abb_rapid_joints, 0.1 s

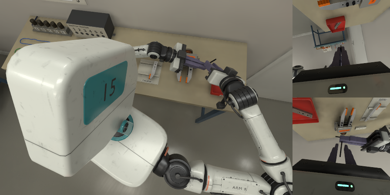R joints 100 69 -79 125 -95 55 -132, 512 -166 243, 63 48 -61, -35 88 33, 25. L joints 63 21 -60 103 65 -42 0, 520 -145 198, 36 -88 -33, 93 36 6, 4. Torso joints 352. Base. Camera 95 -133 846, 21 21 -95, 54 -84 -7
T_ROB_R: MoveAbsJ [99.7,69.3,-79.5,124.5,-95.1,54.6,-131.7], vmax, fine, tool0;
T_ROB_R: g_MoveTo 25.4;
T_ROB_L: MoveAbsJ [63.2,21.4,-60.1,103.0,64.6,-42.0,0.0], vmax, fine, tool0;
T_ROB_L: g_MoveTo 4.4;
Set_torso [352.4];
Set_base [0.0,0.0,0.0];

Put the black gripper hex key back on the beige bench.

T_ROB_R: g_MoveTo 0.4;
T_ROB_L: g_MoveTo 0.0;
